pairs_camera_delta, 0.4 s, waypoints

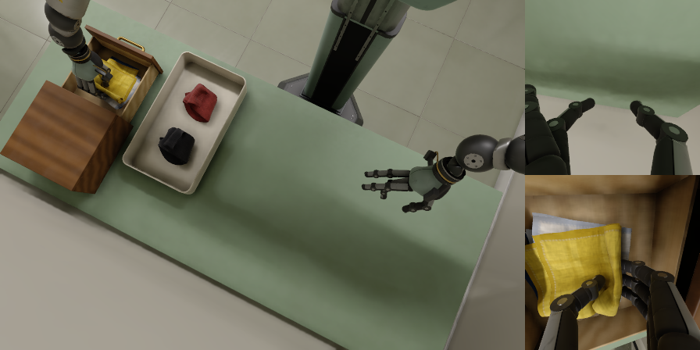R -548 -298 991, -11 35 93, -44 82 -36, 19, tips 0 -20 145, 23 17 147, 0 17 147, -23 17 147. L 358 71 778, -34 49 80, 86 50 6, 52, tips 0 36 145, 23 -102 129, 0 -34 147, -23 -103 129. Base. Camera 1783, 0 -14 -99

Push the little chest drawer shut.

R: position x=-4 y=+6 z=-3 grip=+1 thumb thumb_x=+0 thumb_y=+0 thumb_z=+0 index index_x=+0 index_y=+0 index_z=+0 middle middle_x=+0 middle_y=+1 middle_z=+0 ring ring_x=+0 ring_y=+0 ring_z=+0 | L: position x=+0 y=+0 z=+0 grip=+1 thumb thumb_x=+0 thumb_y=+0 thumb_z=+0 middle middle_x=+0 middle_y=+0 middle_z=+0 ring ring_x=+0 ring_y=+0 ring_z=+0 | base forward=+0 left=+0 turn_left=+0.0
